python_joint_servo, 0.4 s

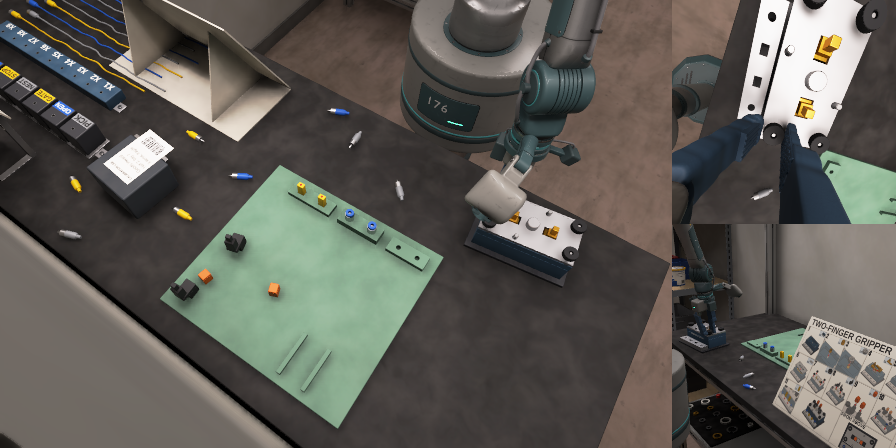R joints -30 22 131 -8 20 123, 410 201 83, 13 2 -99, 99 7 13, 27. Torso joints 220. Base. Camera 948 195 810, -41 -27 -87, -53 85 -1
arm.servo_j([-0.516, 0.389, 2.283, -0.147, 0.345, 2.151])
arm.gripper.move(0.027)
torso.move(0.220)
base.move(0.000, 0.000, 0.000)

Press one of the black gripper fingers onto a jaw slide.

arm.servo_j([-0.537, 0.324, 2.255, -0.110, 0.438, 2.082])
arm.gripper.move(0.032)
